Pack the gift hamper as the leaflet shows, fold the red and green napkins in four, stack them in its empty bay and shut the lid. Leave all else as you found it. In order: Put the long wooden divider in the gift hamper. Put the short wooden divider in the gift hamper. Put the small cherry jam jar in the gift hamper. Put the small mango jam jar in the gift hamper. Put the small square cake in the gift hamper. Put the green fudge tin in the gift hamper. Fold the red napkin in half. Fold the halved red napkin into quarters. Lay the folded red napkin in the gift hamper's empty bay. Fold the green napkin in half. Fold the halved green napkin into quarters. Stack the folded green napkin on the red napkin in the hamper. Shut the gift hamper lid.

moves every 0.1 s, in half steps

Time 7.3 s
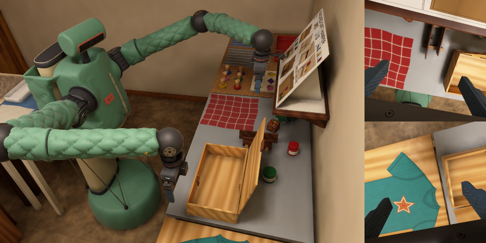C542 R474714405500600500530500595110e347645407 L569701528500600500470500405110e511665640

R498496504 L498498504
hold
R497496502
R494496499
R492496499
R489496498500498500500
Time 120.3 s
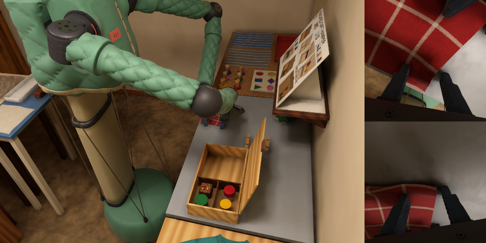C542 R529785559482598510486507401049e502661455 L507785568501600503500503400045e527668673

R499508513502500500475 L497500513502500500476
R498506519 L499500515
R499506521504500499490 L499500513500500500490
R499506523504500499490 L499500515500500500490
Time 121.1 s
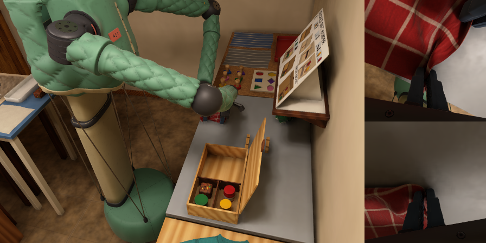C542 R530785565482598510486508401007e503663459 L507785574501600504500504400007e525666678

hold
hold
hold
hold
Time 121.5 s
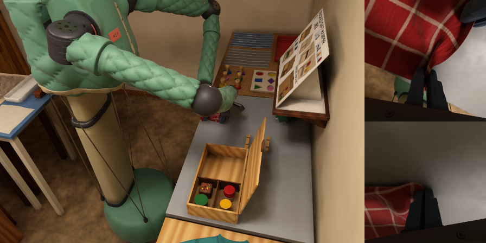C542 R530785565482598511486509401003e503663459 L508785574500600504499504400007e525666678

hold
hold
R498484500493500498500 L499482502495500497500
R500464502488500495500e517472520 L501460504490500494500
R511444503492502494500e520456514 L511442503490500492500e497464530
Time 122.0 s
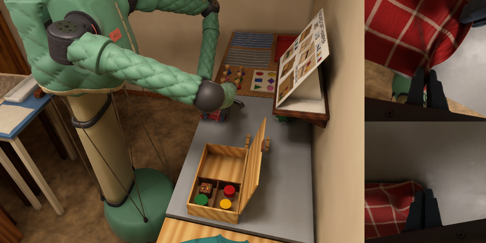C542 R531782565484598507486505401003e505660461 L508782574502600500499500400007e524664682

R523432501497502495500 L523434501494500493500
R541424492497502495500 L542426494499502494500
R555418489497502495500 L555418489499504494500
R560410491497504495500e516448504 L559410490498504492500
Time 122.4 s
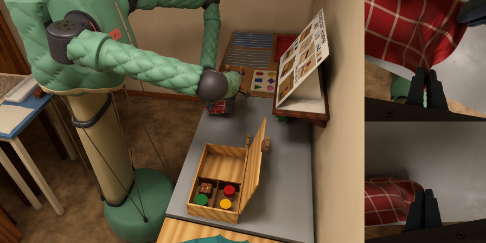C542 R541765564488599504484503401003e508649459 L518764574508600497497497400006e525654686

R554408495497504495500e516444506 L554410495499502494500
R544402502e511450501 L543406500
R533402502500500498500e508454500 L534402504
R527398500e508448498 L527396500500502498500
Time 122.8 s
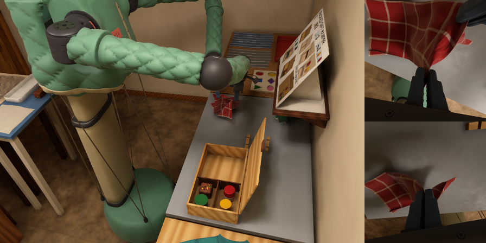C542 R551744565491599504483502401003e511635458 L528744574510599496497496400006e525642691

R519400493500504500500 L520400497500504500500
R515398484500510500500 L516400490502508500500e506450507
R509398471500516500500 L514400482502514500500e510448500
R500402459500520500500 L508402475500522500500e512448491
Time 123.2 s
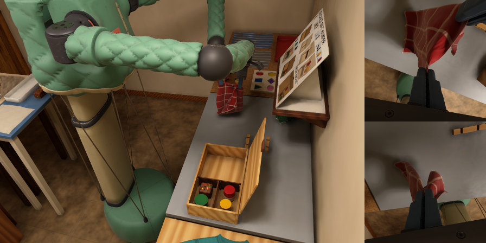C542 R554722561491600504474502403003e510622452 L532722572510599495488496401002e526631693

R492404450500524500500 L505402470500526500500
R489404447500528500500e479450448 L502404467500526500500e509476494
R488406443500530500500e474450447 L501408463500528500500e517460477
R487420437500530500500e472462445 L500422457500530500500
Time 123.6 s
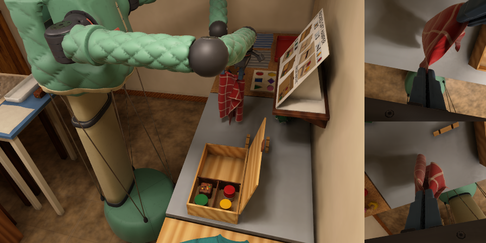C542 R552705550492600506457502410003e504608439 L533705565508599493470496405002e528621691

R484440428500530502500e467472440 L501438446502532500500
R483458416500532502500e461480435 L503458435502534500500
R481474408500534500500e456488430 L503474427500534500500
R479484404500536500500e451494428 L502486423500534500500
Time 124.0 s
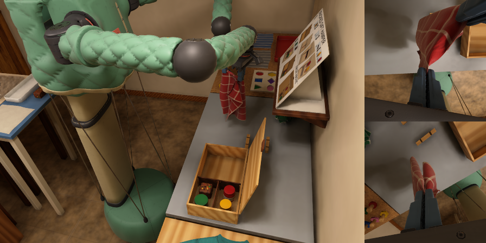C542 R549695531494600508434502425003e495601422 L534695550506599492445496416002e536615679

R476490403500536500500e447498428 L503490421500536500500
R476492401500536500500e443502427 L502490417500538500500
R476492403500536500500e442502432 L504490415500536500500
R476492403498538500500e441500436 L504492415500536500500
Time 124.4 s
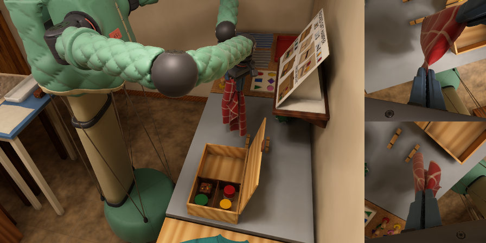C542 R544694510497599510416503445003e481599406 L535693532504600491425497434002e544614663

R474492403498538500500e440502441 L503494413498536500500
R475492405500536502500e436504440 L505492412498538500500
R475492405500536500500e435500444 L505492412500538498500
R473492408500536500500 L505492412500536498500
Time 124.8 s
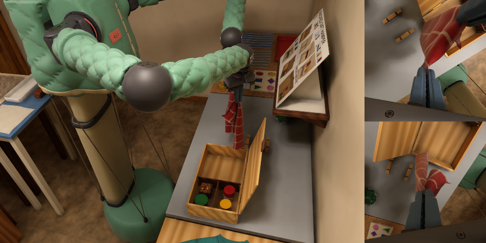C542 R539693489499599510404502471002e466598392 L537692513501599490409497458002e549613644

R476492409500536500500 L505492412500536500500
R477494415498534500500e443508461 L506494414500534500500
R479498416498534500500e444506464 L508498414498534500500
R486510425498526500500e454512470 L510510423498526499500
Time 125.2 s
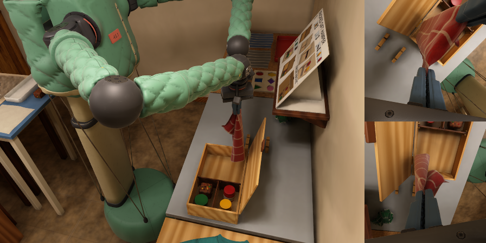C542 R535693469502599510400502496002e449598381 L539692493498599490402496482002e553614625

R495526439500516500500e473522482 L509526438500516498500
R507540451500508500500e489530490 L512540450500508498500
R510548458e501530498 L512548458
R506532476 L506532476
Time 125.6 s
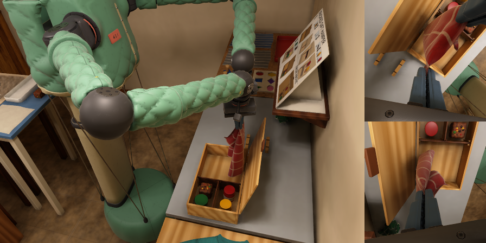C542 R536702458502599510400502501002e444602377 L542701482498600490401497488002e553619613

hold
L497496505
hold
R497496503 L497496503
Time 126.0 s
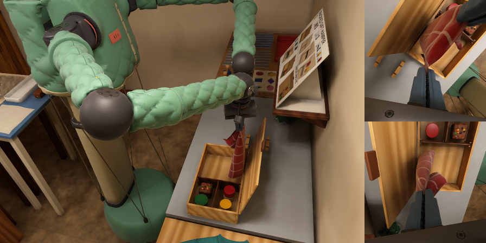C542 R536702458502599510400502501002e443603377 L542702482498599490401497488002e553620611

hold
R500498502 L499498502
R501498506 L499498504
hold
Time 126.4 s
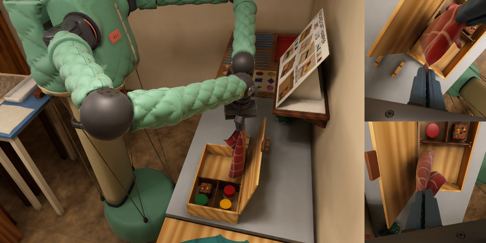C542 R536702458502599510400502501002e444603377 L542702482498599490401497488002e553620611

hold
L497496505
hold
R497496503
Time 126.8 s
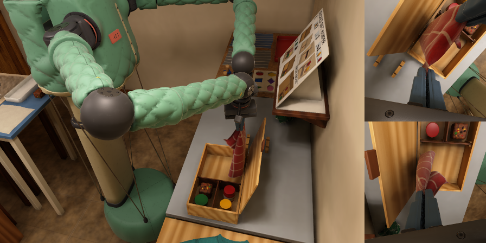C542 R536702459502599510400502501002e444603377 L542702482498599490401497488002e553620612

hold
hold
hold
hold
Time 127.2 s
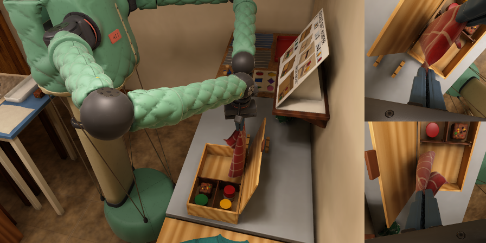C542 R536702459502599510400502501002e444603377 L542702482498599490401497488002e553620612

hold
hold
hold
hold
hold
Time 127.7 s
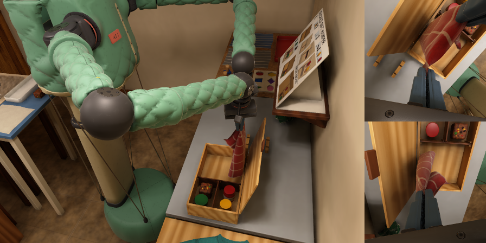C542 R536702459502599510400502501002e444603377 L542702482498599490401497488002e553620612

hold
hold
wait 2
R498492507 L498492507
R492470527 L492470527
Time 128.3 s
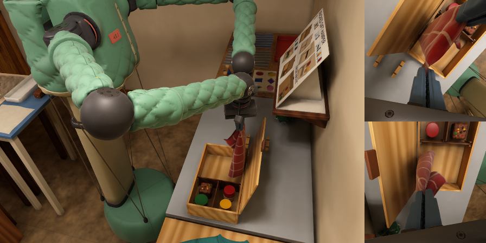C542 R536702459502599510400502501002e444603377 L542701483498599490401497488002e553620612

R487446548 L485446549500498500500
R486446561498492500500 L480446562500490500500
R489460563500482500500e539486523 L475460564500482500500e497480548
R493478557500474500500 L472480561500476502500
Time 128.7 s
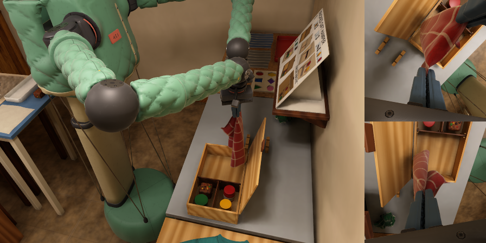C542 R534692470502599510400502494002e448598380 L538692494499599489402497480002e553614624

R498490550500470500500 L474490554500470502500
R498498552500466502500 L471498550500466500500
R499500554500466500500 L469498551500466500500
R499498556500464500500e554504536 L468498553500466500500
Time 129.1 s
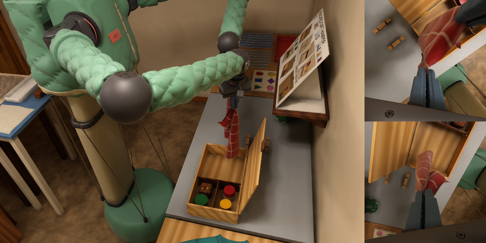C542 R534692481499600510404502471002e455598384 L532691505501599489409497458002e552613633

R498496558500464500500e552500537 L468498555500464500500
R497496563500464500500 L468498555500464500500
R497498563500466500500 L468498553500464500500
R498498560500466500500 L469496549500464502500
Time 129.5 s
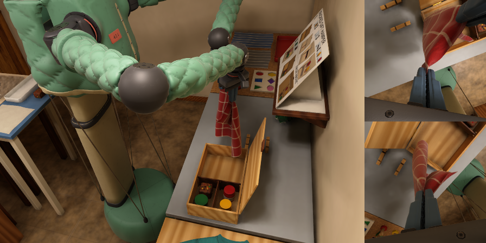C542 R534691492496600509414502449002e465597391 L526691515504599490422497438002e550613643

R498500560500464500500 L470498546500466502500e493506531
R496500561500464500500 L472500546500466500500e491502531
R498500560500466498500 L474502544500466500500
R498506560502466500500e548514544 L474506544502466500500
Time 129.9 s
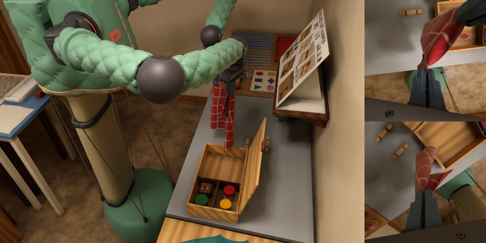C542 R534692506494600508433502426002e475598399 L520692526506599491444496418002e548614650

R498506560502468500500 L478508543502468500500
R497518565500466500500 L478518546500466500500
R501528572500464500500 L479528550500464502500
R505542579500462500500e562536569 L486542551500462502500
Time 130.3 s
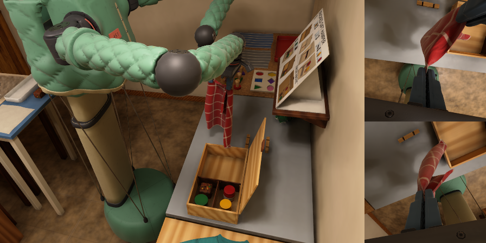C542 R534695518492599507451502413002e485601410 L516695535508599493463496407002e545617658

R509554580500462498500e565540581 L488556552500462500500
R509562578500464498500e561548582 L493562553500464500500
R509564578502466500500e554554577 L494564553502464500500
R508562574502472500500 L500560551501470498500
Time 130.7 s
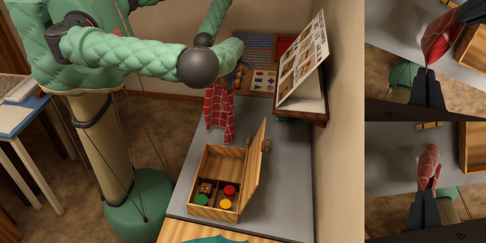C542 R537708536490599504477502403002e498609427 L515707546509599495491496401002e541626668

R509562570500478498500 L503562553500478500500e472534552
R513556569500486498500 L508556558500488500500e467520558
R514554565 L511556561500494500500e463520560
R516556564502498500500 L515556562e463518559
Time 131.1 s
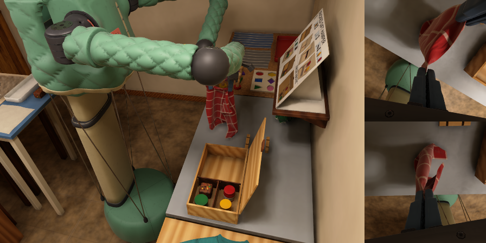C542 R540721552490599502491501400002e506618442 L516721559510599497505497400002e534632680

R518554564 L518556564
R517552562 L517554562
R517554562 L515554562
R517554562e517554576 L515552562
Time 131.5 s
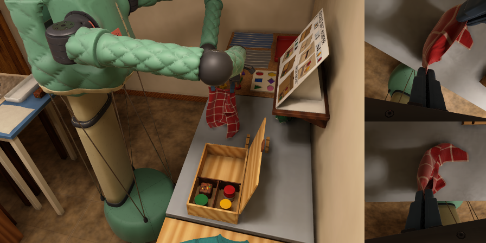C542 R545735567490599503492502400002e511629456 L521735574510599497505496400002e526635693

R516554564e517550584 L518554564
R516552564 L518554564
R516554564 L518554564
R517554562 L515554562
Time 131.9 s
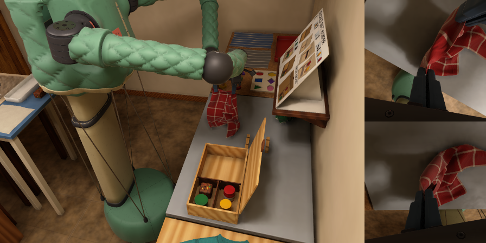C542 R549748582490599503492502400002e513639473 L526748589510599497505496400002e517637703

R517552562 L515554562e474502527
R517554562 L517554562e477500524
R515554560 L517554560
R513552552e492550584 L513552552
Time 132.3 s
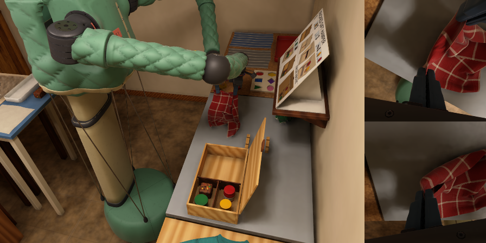C542 R553760595490599503492502400002e513650488 L530760602510599497505496400002e510638709

R511546543 L511548545
R509544535 L509544535
R507546529 L505546530
R507546527500500498500 L507544527
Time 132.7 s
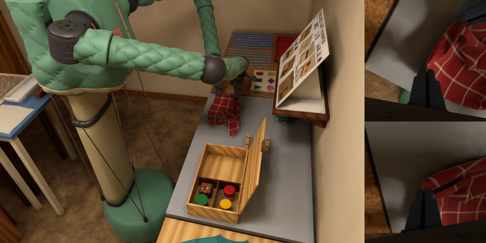C542 R555770603490599503492502400002e511658501 L532770610510599497505496400002e508640711

R507542527 L507544527
R505542530e470564563 L507544527
R504542526e467566560 L507542527
R502526516e474546546 L502524516
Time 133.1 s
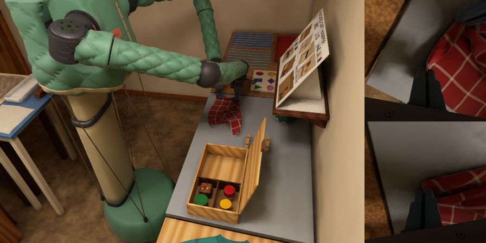C542 R557782610490599503492502400002e506669510 L534781617510599497505496400002e507643711

Re486520528 L499506504
hold
R497498497
hold
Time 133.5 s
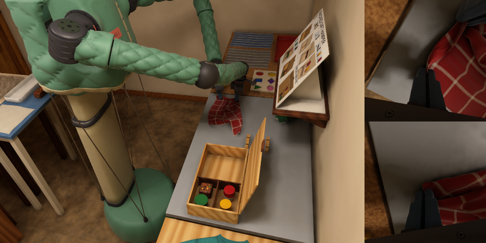C542 R558783611490599503492502400002e505670511 L534783618510599497505496400002e507644711

hold
R498496499 L498496499
R495496497 L495496497
hold
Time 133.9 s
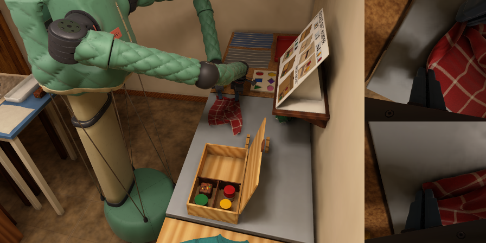C542 R558783611490599503492502400002e505670511 L534782618510599497505496400002e507644711

hold
hold
R498496499500500500524
hold
hold
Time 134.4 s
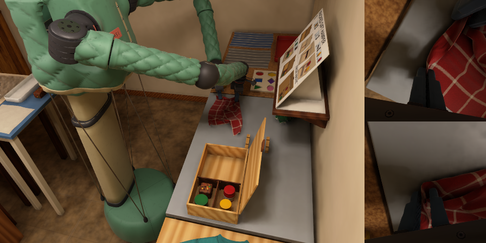C542 R558783611490599503492502400025e505670511 L534782618510599497505496400002e507644711

hold
R501480498
R509454494
R509438487500504500500 L498500500500500498509
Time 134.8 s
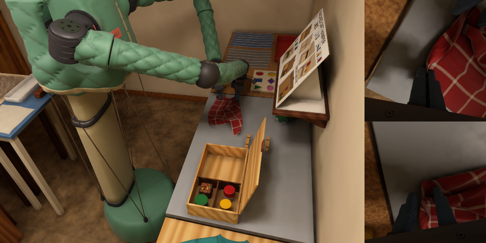C542 R559778610490600503492502400026e507668509 L534782618510599497505496400002e507644711

R499442480500512500500e512476481 L498504507
R480458468500526498505e511478460 L496506517500500500524
R452478448499544496500e508486432 L499504529
R433492436499554496510e500496418 L501496537
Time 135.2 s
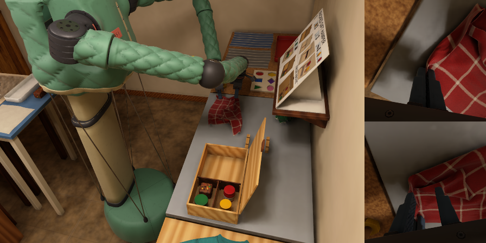C542 R555770603493600504472502404031e510661496 L534784621510599497505496400010e505643713

R430496435501558496500e494504417 L503484538
R430496433499560496505e491504420 L500466527
R430498433498560499500e488506427 L497446505502496500500
R428498433498560499504e487504431 L490444486500482502505
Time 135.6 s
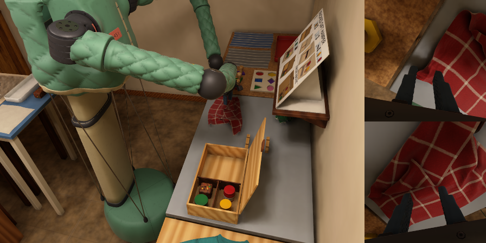C542 R540770589498600505434503425041e509660476 L535777627510599497506496400026e500638718

R430498433498558499500 L482464476499458504500
R429498431498560499500 L482482478499442504505e512508489
R429498429496560499500 L487490489499436504500
R427498429496560499500 L492494500499436504505
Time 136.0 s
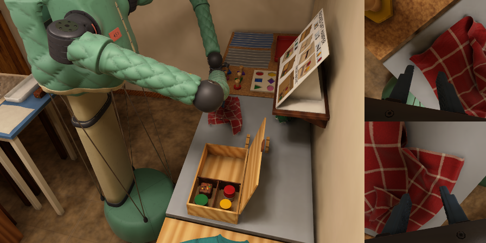C542 R525770574502600503408503461045e504661459 L532772623508600500543496410036e500639718

R430496433496558499500 L494496510497436505500
R446496449496544499500 L499494513497436503504
R471498474498524500500 L499494515497436503500
L500490510497438503500e497500503
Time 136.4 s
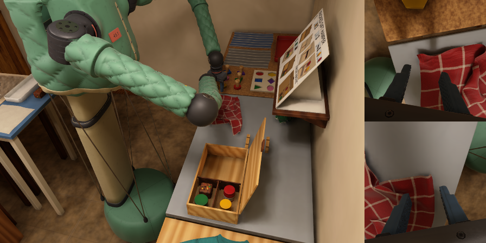C542 R515769564504600500400504491045e498666448 L532772625505600500580496440045e497640720

R500498500500500500500 L500484500497436503500e502498500
L500482492496450501500
L496490493498476500500
hold
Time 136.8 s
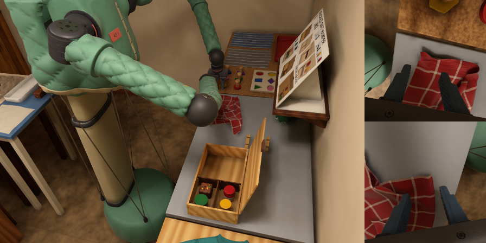C542 R515770564503600500400503491045e498666448 L532770625503600499596497471045e496639721

R496496499
L498496499
hold
R498504500500500500490 L498502500500500500490
